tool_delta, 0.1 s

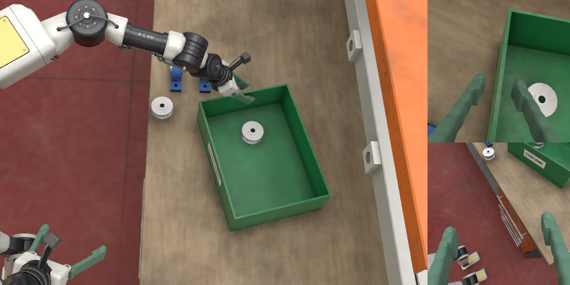R -223 1147 299, 24 73 64, 94 -2 -33, 124. L 218 1404 867, 58 80 16, 27 0 -96, 41. Camera 1521, 7 90 44, 100 -8 0

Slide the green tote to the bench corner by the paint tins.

R500501500500500500500 L501500528500500500496
